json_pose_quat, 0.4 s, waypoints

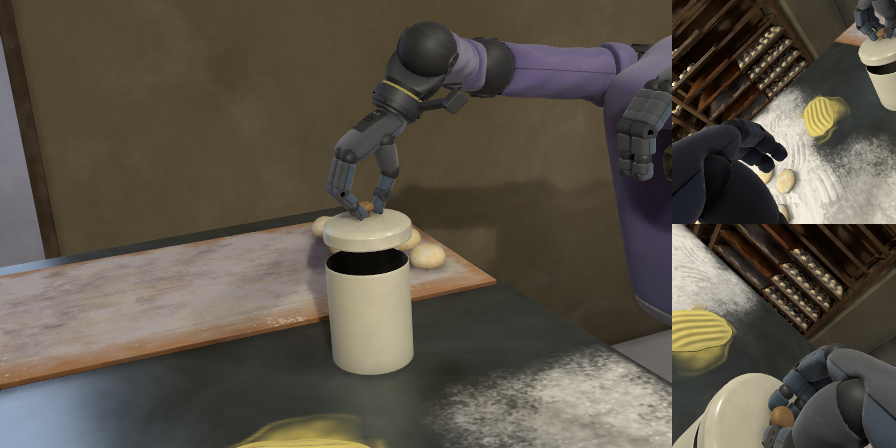R 716 -42 207, 0 0 -100, 100 0 0, 10, tips 18 29 104, 26 55 105, 7 55 105. L 514 247 294, 0 0 -100, -100 0 0, 83, tips 17 11 104, 26 -92 107, 7 -92 107. Camera 1060 806 482, -32 -90 -31, -93 35 -7
{"right": {"position": [0.716, -0.042, 0.207], "rotation": [0.000, -0.707, -0.707, 0.001], "gripper": 0.010, "thumb": [0.018, 0.029, 0.104], "index": [0.026, 0.055, 0.105], "middle": [0.007, 0.055, 0.105]}, "left": {"position": [0.514, 0.247, 0.294], "rotation": [0.001, 0.707, -0.707, -0.001], "gripper": 0.083, "thumb": [0.017, 0.011, 0.104], "index": [0.026, -0.092, 0.107], "middle": [0.007, -0.092, 0.107]}}

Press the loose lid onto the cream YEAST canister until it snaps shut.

{"right": {"position": [0.717, -0.043, 0.200], "gripper": 0.000, "thumb": [0.019, 0.054, 0.092], "index": [0.026, 0.036, 0.096], "middle": [0.007, 0.046, 0.102]}, "left": {"rotation": [0.000, 0.707, -0.707, 0.000]}}
